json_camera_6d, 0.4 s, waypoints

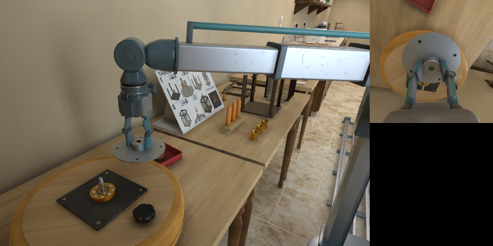R -123 50 638, -1 91 41, 96 12 -26, 39. Base. Camera 1270, 0 -91 -41
{"arm": {"position": [-0.123, 0.050, 0.638], "rotation": [0.288, -0.395, 0.872, 0.958, 0.124, -0.260], "gripper": 0.039}, "base": [0.000, 0.000, 0.000]}

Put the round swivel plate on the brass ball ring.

{"arm": {"position": [-0.192, 0.089, 0.542], "rotation": [0.189, -0.409, 0.893, 0.982, 0.081, -0.171], "gripper": 0.026}, "base": [0.000, 0.000, 0.000]}
